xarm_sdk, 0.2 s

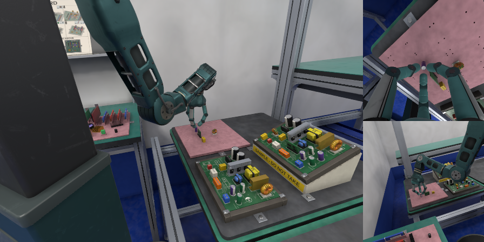R 473 -47 0, 0 0 -100, -49 -87 0, 17, tips 0 -17 153, 15 8 152, -14 8 152. Base. Camera -208 -304 334, 83 40 -40, 41 -91 -6
arm.set_servo_cartesian([472.9, -47.0, 0.4, 179.9, 0.0, -29.3])
arm.set_gripper_position(97)
arm.move_thumb(0.0, -16.9, 152.5)
arm.move_index(14.6, 8.4, 152.5)
arm.move_middle(-14.2, 8.2, 151.9)
base.move(0.0, 0.0, 0.0)

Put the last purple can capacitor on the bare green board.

arm.set_servo_cartesian([473.9, -47.0, -7.6, 179.9, 0.0, -29.8])
arm.set_gripper_position(95)
arm.move_thumb(0.0, -16.6, 151.9)
arm.move_index(14.2, 8.5, 152.0)
arm.move_middle(-14.2, 8.9, 152.0)
